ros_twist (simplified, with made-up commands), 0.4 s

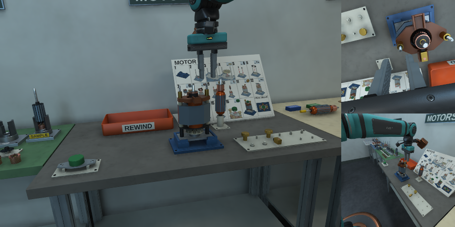R 686 -50 229, 0 -1 -100, 32 95 -1, 26. Base. Camera 110 379 313, 86 -43 -28, -47 -88 -6

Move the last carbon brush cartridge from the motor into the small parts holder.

twist: {linear: {x: 0.052, y: 0.060, z: -0.045}, angular: {x: 0.01, y: 0.00, z: 0.02}}
gripper: {position: 0.026}
cmd_vel: {linear: {x: 0.000, y: 0.000}, angular: {z: 0.000}}
